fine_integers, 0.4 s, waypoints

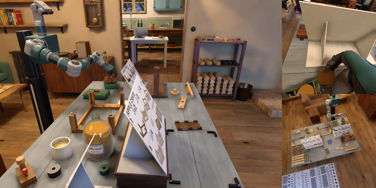R 564 151 135, 17 40 -90, 90 -43 -1, 39, tips 15 19 124, 24 69 125, 6 76 126, -10 43 56, -22 42 51. Base. Camera 979 -1475 656, -9 91 -40, 100 9 -1
56426,15098,13471,-24022,-15195,-5368,3873,1528,1878,12427,2392,6943,12516,602,7560,12599,-1036,4316,5573,-2193,4155,5129,0,0,0

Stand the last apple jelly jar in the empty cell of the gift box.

56577,14883,13081,-23288,-14545,-5975,2380,1550,3762,12034,2294,6531,12437,618,6137,12139,-1012,4262,5581,-2135,4106,5195,1,-4,0
